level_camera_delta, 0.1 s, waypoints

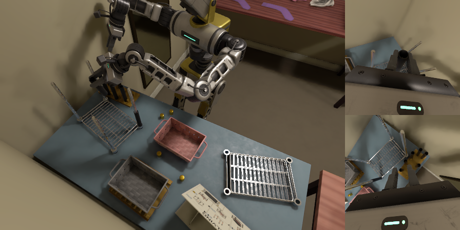R -329 592 826, -47 86 -18, -36 0 93, 26. L -317 530 528, -85 51 -9, -26 -27 93, 24. Base. Camera 986, -2 82 57, 100 2 0

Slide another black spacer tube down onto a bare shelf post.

R500500500500501500500 L482474435476495500496 B500500500
